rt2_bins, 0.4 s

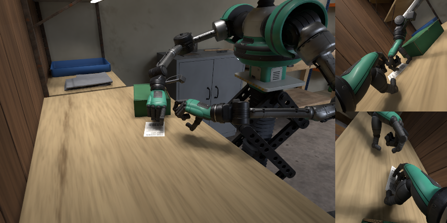R 516 144 843, 3 15 -99, 18 97 15, 28, tips 16 17 107, 17 77 108, 6 43 75, -10 40 66, -21 39 59. L 459 214 890, 52 -41 -75, -59 46 -67, 28, tips 16 -17 107, 16 -76 108, 6 -44 75, -10 -40 66, -22 -39 60. Base. Camera 641 913 1241, -17 -90 -40, -98 19 -1

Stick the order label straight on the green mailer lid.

0 128 127 128 128 128 128 224 128 128 128 128 128 128 128 128 128 128 128 128 128 128 128 128 128 128 128 128 128 181 128 128 128 128 128 128 128 128 128 128 128 128 128 128 128 128 128 128
